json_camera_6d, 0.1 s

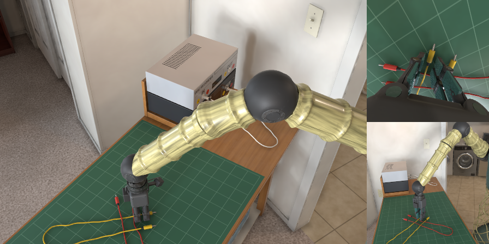R -141 307 1273, 0 74 68, 19 66 -72, 25. Camera 1105, 0 -74 -68
{"arm": {"position": [-0.141, 0.307, 1.273], "rotation": [0.982, -0.131, 0.137, 0.190, 0.665, -0.723], "gripper": 0.025}}

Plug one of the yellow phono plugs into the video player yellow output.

{"arm": {"position": [-0.146, 0.308, 1.274], "rotation": [0.982, -0.129, 0.138, 0.189, 0.666, -0.721], "gripper": 0.025}}
